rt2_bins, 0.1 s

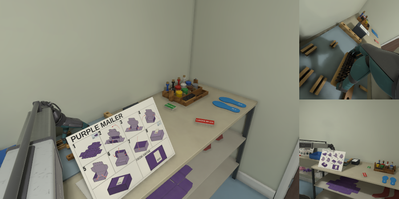R 783 -321 67, -1 0 -100, 0 -100 0, 93, tips 16 -14 120, 22 109 117, 4 107 121, -12 101 120, -28 99 100. Base. Camera -49 -66 675, 66 -60 -46, -68 -73 -2

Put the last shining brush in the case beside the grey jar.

0 123 115 138 128 128 128 4 128 128 128 128 128 128 128 128 128 128 128 128 128 128 128 128 128 128
